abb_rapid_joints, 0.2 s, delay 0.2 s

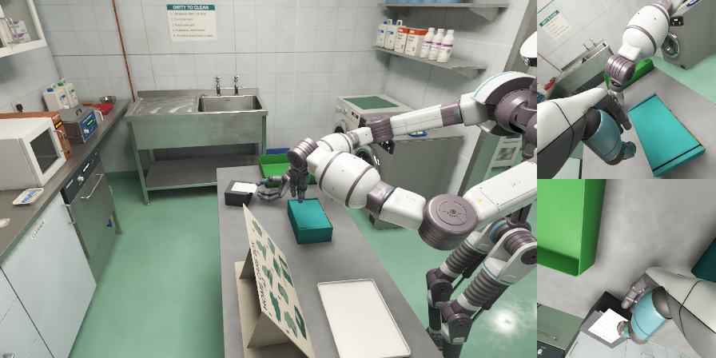R joints 71 27 -76 65 34 -49 -126, 967 -181 78, 98 -2 -18, -18 3 -98, 28, tips 21 34 153, 30 82 155, 6 83 154. L joints 76 27 -61 72 87 -74 -40, 789 47 197, -2 5 -100, -23 97 5, 26, tips 22 -34 153, 29 -81 154, 6 -81 154. Torso joints 563. Base. Camera 823 1061 843, 7 -87 -50, -100 -9 1
T_ROB_R: MoveAbsJ [70.7,26.7,-76.3,65.2,34.3,-49.2,-125.6], vmax, fine, tool0;
T_ROB_R: g_MoveTo 27.8;
T_ROB_R: Set_thumb [21.5,34.1,152.9];
T_ROB_R: Set_index [29.8,82.0,154.8];
T_ROB_R: Set_middle [6.1,82.5,154.1];
T_ROB_L: MoveAbsJ [75.8,26.7,-61.2,72.2,86.6,-73.7,-39.9], vmax, fine, tool0;
T_ROB_L: g_MoveTo 26.3;
T_ROB_L: Set_thumb [21.7,-34.3,153.0];
T_ROB_L: Set_index [29.5,-80.6,154.2];
T_ROB_L: Set_middle [5.8,-81.4,154.3];
Set_torso [562.6];
Set_base [0.0,0.0,0.0];

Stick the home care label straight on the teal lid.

T_ROB_R: MoveAbsJ [71.5,25.1,-76.2,61.1,36.2,-47.3,-128.4], vmax, fine, tool0;
T_ROB_R: g_MoveTo 27.7;
T_ROB_R: Set_thumb [21.6,33.6,153.0];
T_ROB_R: Set_index [29.8,81.9,154.8];
T_ROB_R: Set_middle [6.1,82.1,153.7];
T_ROB_L: MoveAbsJ [75.7,26.7,-61.2,72.3,86.5,-73.7,-39.8], vmax, fine, tool0;
T_ROB_L: g_MoveTo 27.8;
T_ROB_L: Set_thumb [21.2,-33.6,152.9];
T_ROB_L: Set_index [29.4,-81.7,154.2];
T_ROB_L: Set_middle [5.9,-82.0,154.3];
